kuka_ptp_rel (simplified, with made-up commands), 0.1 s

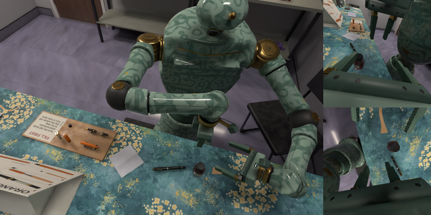R joints 111 18 -87 108 -121 114 154, 443 -9 908, 0 -1 -100, 98 -19 1, 46. L joints 79 32 -66 73 -78 109 -122, 501 85 885, -54 -78 -32, -82 57 0, 110. Torso joints 188. Base. Camera 813 -162 1563, -62 0 -79, -4 100 3

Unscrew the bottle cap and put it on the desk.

R: PTP_REL {A1 0.21, A2 0.04, A3 0.13, A4 0.38, A5 -0.02, A6 0.12, A7 0.28}
L: PTP_REL {A1 -0.14, A2 0.18, A3 0.37, A4 0.56, A5 -0.16, A6 -0.16, A7 0.34}
SET_torso({t1 -3.0})
